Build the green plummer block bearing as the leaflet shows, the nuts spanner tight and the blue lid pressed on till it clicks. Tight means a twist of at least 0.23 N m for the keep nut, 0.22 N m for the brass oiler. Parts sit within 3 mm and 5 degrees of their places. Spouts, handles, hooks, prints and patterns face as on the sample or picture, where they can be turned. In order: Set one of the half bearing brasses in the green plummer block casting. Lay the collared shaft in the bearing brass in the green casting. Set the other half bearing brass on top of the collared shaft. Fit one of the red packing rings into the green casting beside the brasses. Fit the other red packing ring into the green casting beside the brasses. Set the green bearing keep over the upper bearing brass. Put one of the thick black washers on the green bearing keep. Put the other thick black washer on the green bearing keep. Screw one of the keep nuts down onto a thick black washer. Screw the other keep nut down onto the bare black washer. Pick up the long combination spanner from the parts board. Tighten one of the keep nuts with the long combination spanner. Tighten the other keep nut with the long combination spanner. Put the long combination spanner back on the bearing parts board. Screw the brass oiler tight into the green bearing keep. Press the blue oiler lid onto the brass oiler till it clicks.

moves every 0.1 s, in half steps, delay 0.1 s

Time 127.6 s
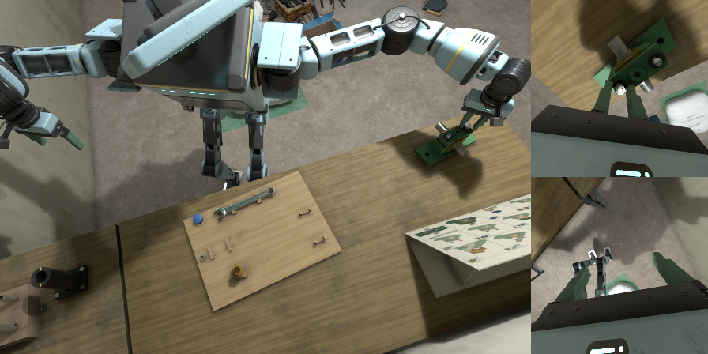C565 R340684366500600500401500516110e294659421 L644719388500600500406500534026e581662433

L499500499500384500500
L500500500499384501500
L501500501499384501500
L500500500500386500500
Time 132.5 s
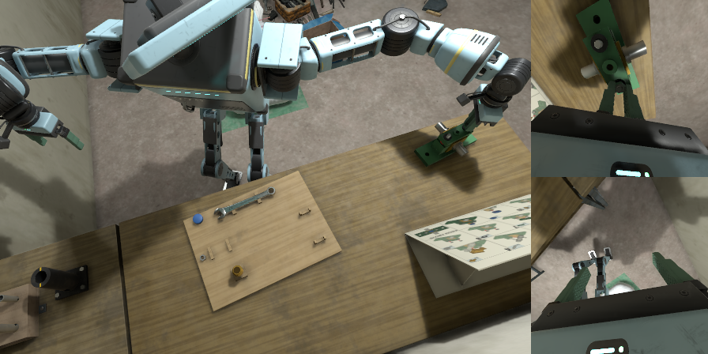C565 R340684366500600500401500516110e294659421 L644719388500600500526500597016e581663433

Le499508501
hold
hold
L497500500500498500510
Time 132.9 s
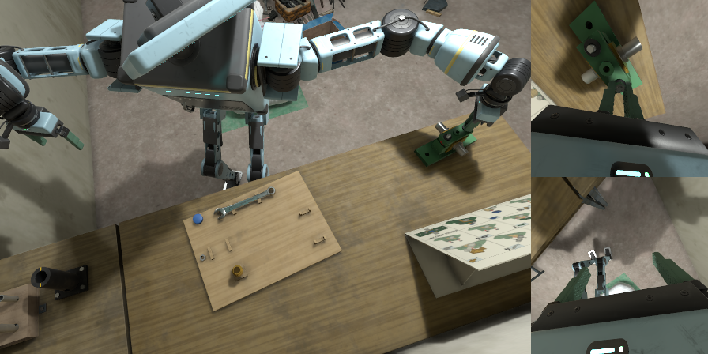C565 R340684366500600500401500516110e294659421 L644719388500600500535500594016e581664433

hold
hold
L500500500499470501500
L500500500499424501500
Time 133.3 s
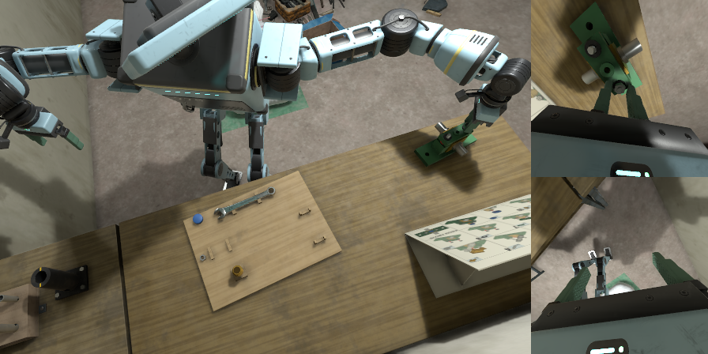C565 R339684366500600500401500516110e294659421 L644719388500600500531500595026e581664434

L500500500500394500500
L500500500500384500500
L500500500500384500500
L500500500501384501500
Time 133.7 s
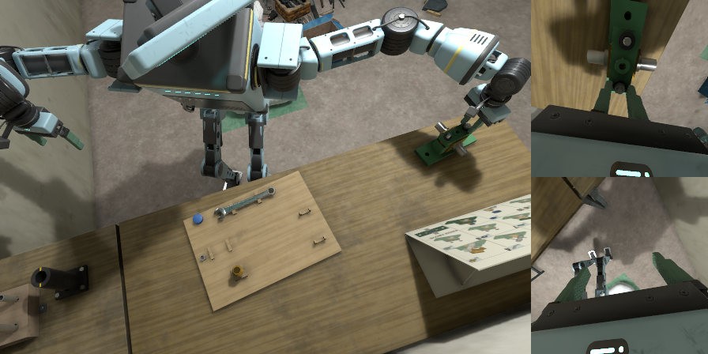C565 R340684366500600500401500516110e294659421 L644719388500600500455501589026e581663434

L500500500500384503500e499500499
L501500499499384501500
L501500501500386500500
L500500500500384500500
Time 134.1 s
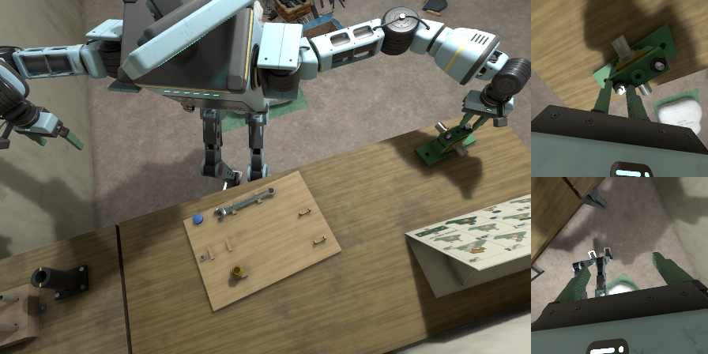C565 R340684366500600500401500516110e294659421 L644719388500600500403500523026e581662433

L500500500500384500500
L500500500500384503500e500500497
L500498500500384503500
L500498500500384500500
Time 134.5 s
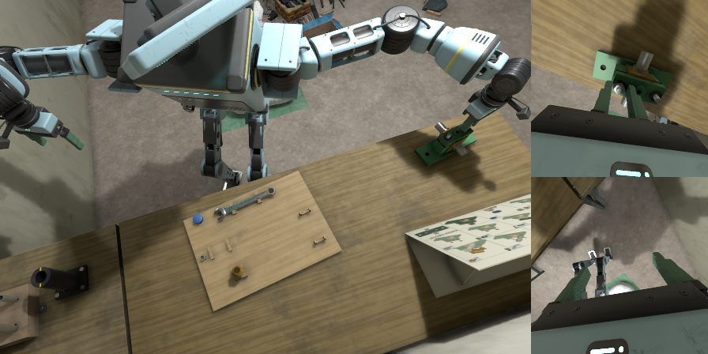C565 R340684366500600500401500516110e294659421 L644719388500600500419500441026e581661433

L500500500500382500500
L500500500499384501500
L500500500500386500500e500498500
L500500500501386501500
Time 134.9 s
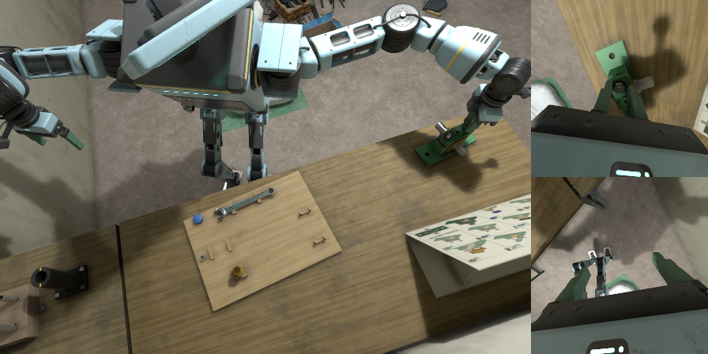C565 R340684366500600500401500516110e294659421 L644719388500600500494500400026e581660433

L500500500499384501500
L500500500500384500500
L500500500500384500500
L499500499500386500500
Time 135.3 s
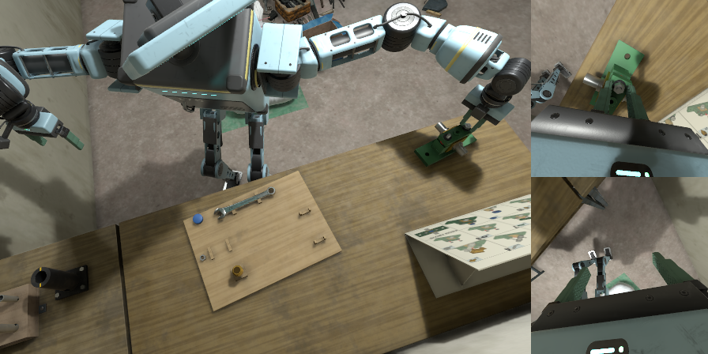C565 R340684366500600500401500516110e294659421 L644719388500600500573500431026e581659433

L500498500499384501500e500496500
L500498500499384501500
L500500500500416500500
L500500500500462500500
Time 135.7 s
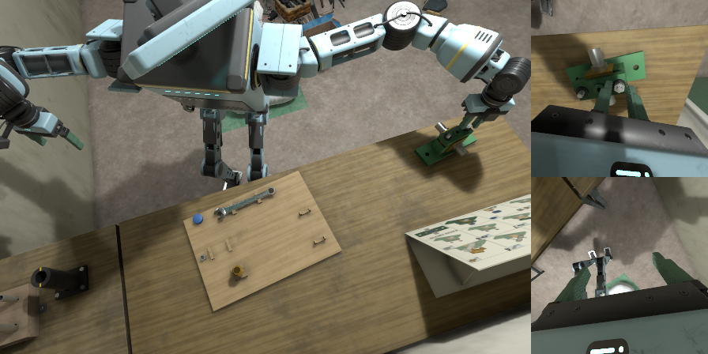C565 R340684366500600500401500516110e294659421 L644719388500600500600500508026e581657433

hold
hold
L500502500500500500484
hold
hold
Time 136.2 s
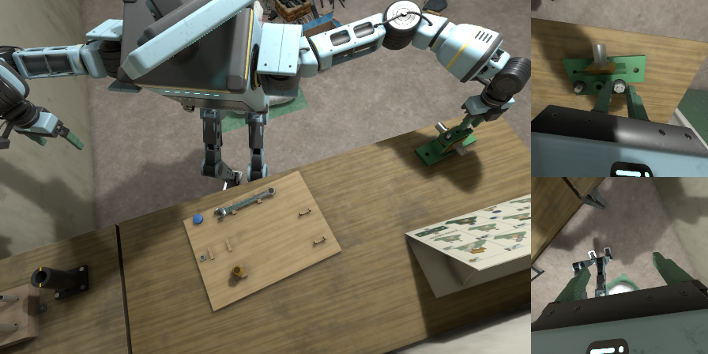C565 R340684366500600500401500516110e294659421 L644719388500600499598500518026e580657433

hold
hold
hold
hold
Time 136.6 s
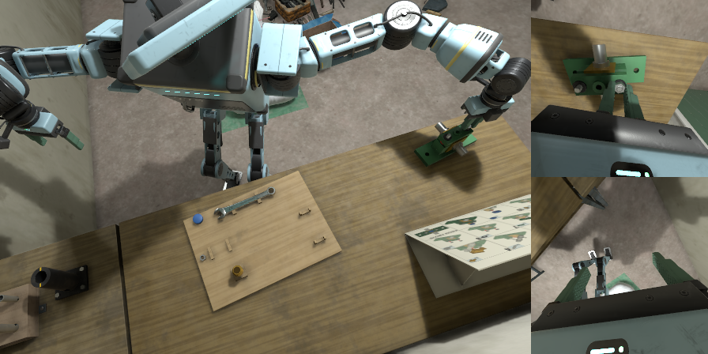C565 R340684366500600500401500516110e294659421 L644719388500600499598500518017e580657433

L500500500500530500500
L500500500501578499493
L500500500501608499500
L500500500500614500500
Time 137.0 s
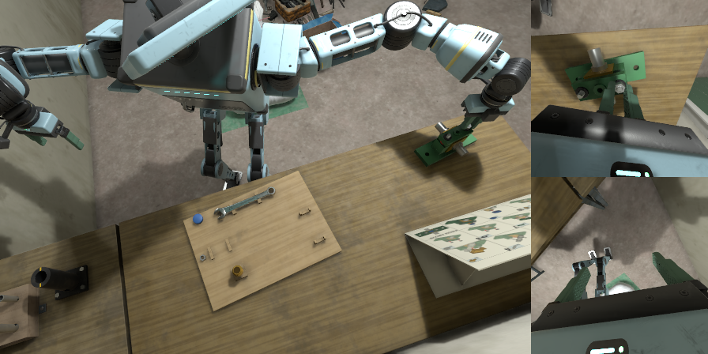C565 R340684366500600500401500516110e294659421 L644719388500600500600500490016e581657433

L500500500500614500500
L501500499499616499500
L503500500499616499500
L503500500499616499500e500514503
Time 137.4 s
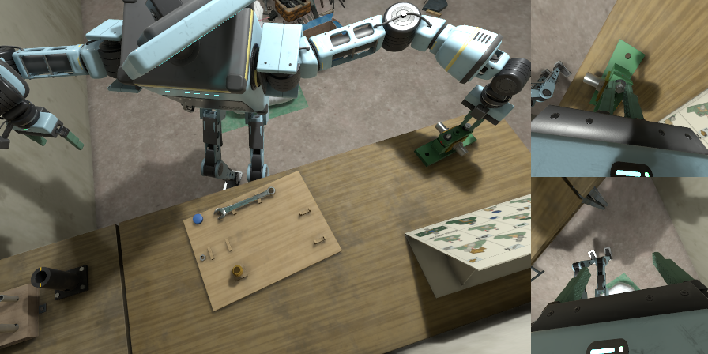C565 R340684366500600500401500516110e294659421 L644719388500600500557500418016e581659433

L503500500500618497500
L501500499500614497500
L501500499499614499500
L501500499499616499500
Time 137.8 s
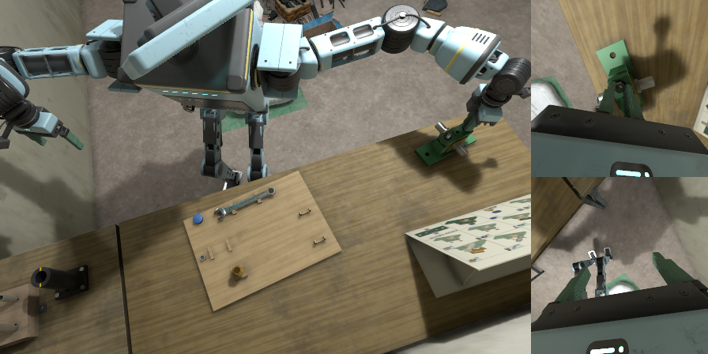C565 R339684366500600500401500516110e294659421 L644719388500600500474500403016e581661433

L501500499499616499500
L503500497499616499500
L503500497499616499500
L503500497499616499500
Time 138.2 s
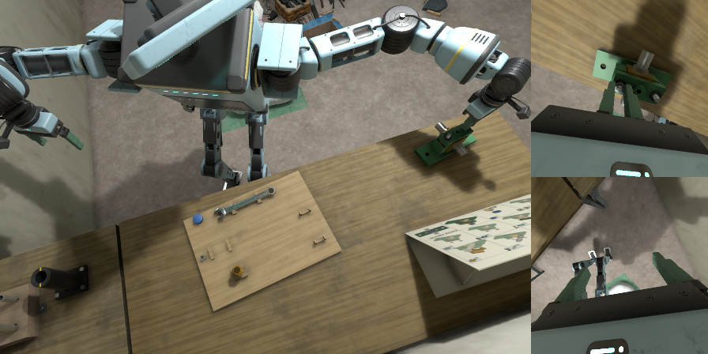C565 R340684366500600500401500516110e294659421 L644719388500600500409500458016e581661433

L501500499499616499500
L500500497499616499500
L500500497499614499500
L500500497499616499500
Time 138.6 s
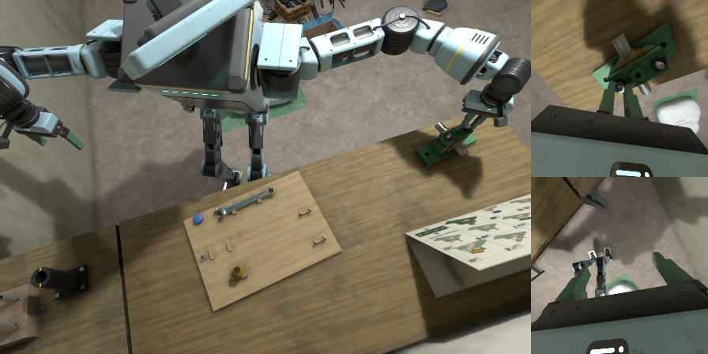C565 R340684366500600500401500516110e294659421 L644719388500600500410500543016e581662433

L500500497499616499500
L500500497499614499500
L499500499499616499500e499508504
L499500499499616499500
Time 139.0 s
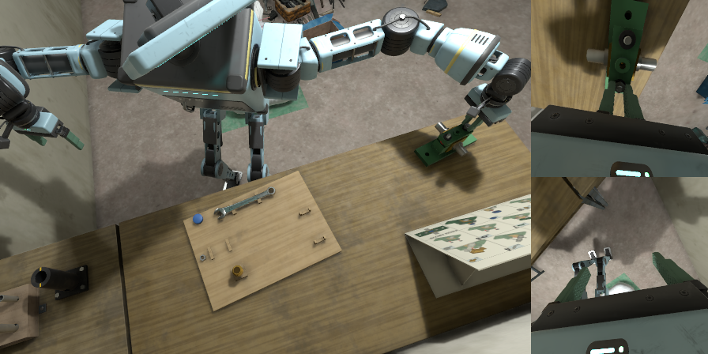C565 R340684366500600500401500516110e294659421 L644719388500600500474500597016e581663433

L499500499500584500500
L499500499500540500500
hold
hold
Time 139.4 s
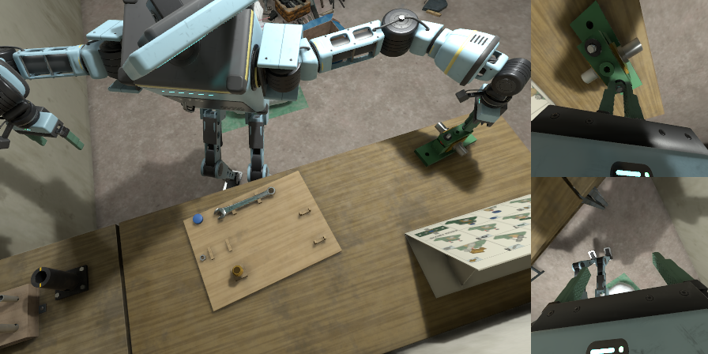C565 R340684366500600500401500516110e294659420 L644719388500600500534500594016e581664433

L500500500500500500510
hold
hold
hold
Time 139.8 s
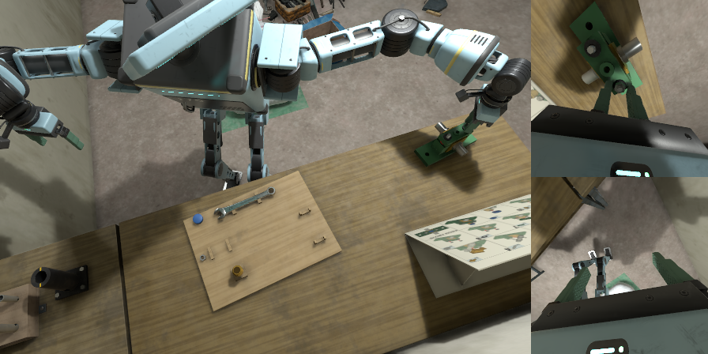C565 R340684366500600500401500516110e294659420 L644719388500600500535500594026e581664433

L500500500500488500500
L500500500500446500500
L500500500500404500500
L499500501500388500500
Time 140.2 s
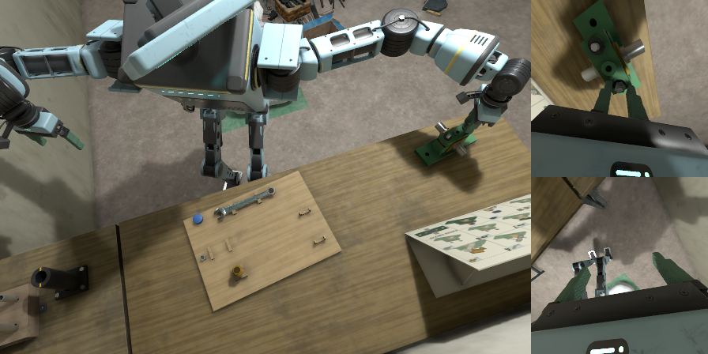C565 R340684366500600500401500516110e294659420 L644719388500600500518500598026e581663433

L499500501499384501500e499502504
L500500500499384501500
L501500499500384500500
L500500500501384501500
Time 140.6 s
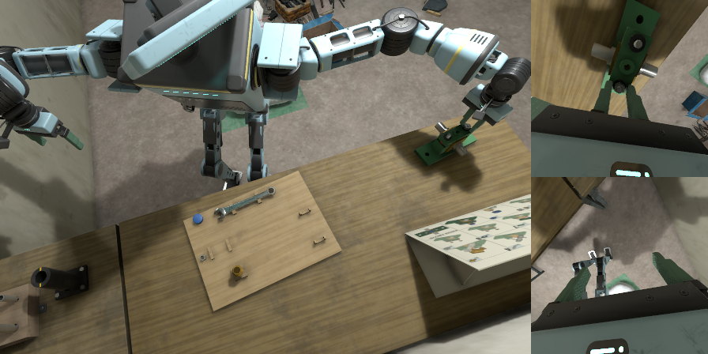C565 R340684366500600500401500516110e294659421 L644719388500600499437501578026e581663434

L500498500500386500500
L500500500500384500500
L500500500499384501500e499500501
L500500500499384501500
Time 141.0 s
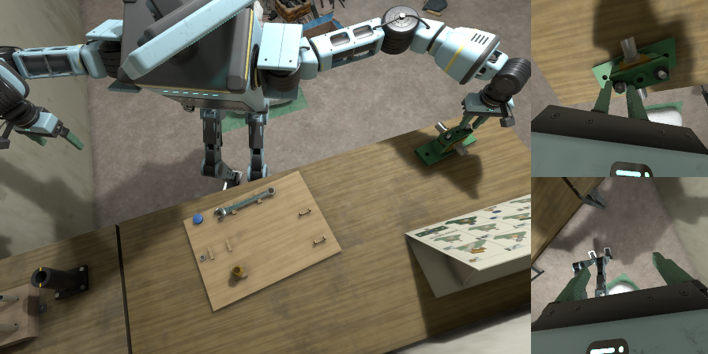C565 R340684366500600500401500516110e294659421 L644719388501600500400501501026e581662434

L499500499500384503500
L499500499501386501500
L500498500500384500500
L500498500500384500500e499498501
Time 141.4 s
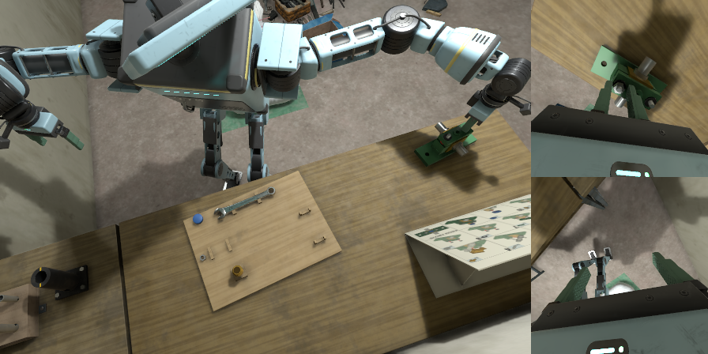C565 R340684366500600500401500516110e294659421 L644719388500600500434500424026e581661433

L500500500500386500500
L501500499499384501500
L500500500499384501500
L500500500500384500500
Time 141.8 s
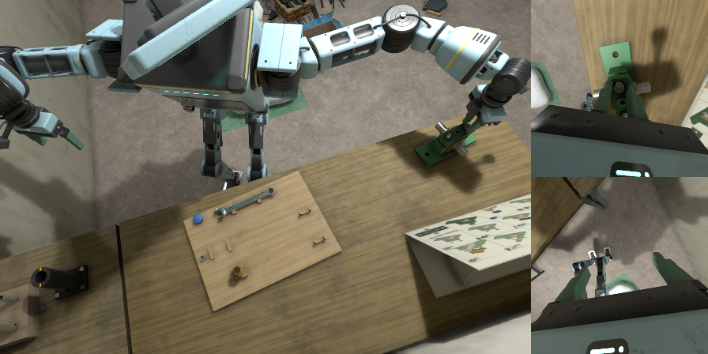C565 R340684366500600500401500516110e294659421 L644719388500600500515500401026e581660433

L500500500500384500500
L500500500500384500500e500498500
L500500500499386501500
L500500500499384501500
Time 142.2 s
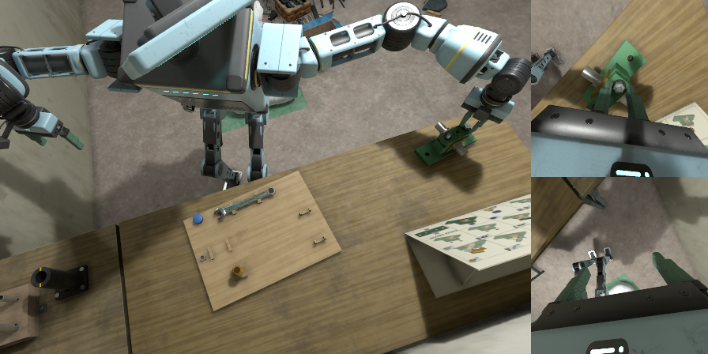C565 R340684366500600500401500516110e294659421 L644719388500600500586500448026e581658433

L500498500501394501500
L500498500500436500500
hold
L500502500500498500500
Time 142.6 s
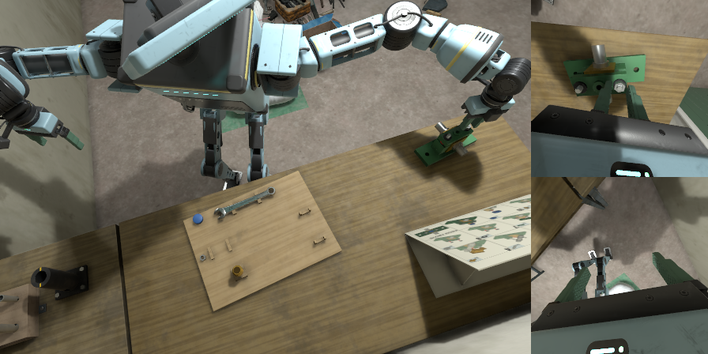C565 R340684366500600500401500516110e294659421 L644719388500600500599500517026e581657432

L500502500
L500500500500500500484
hold
hold
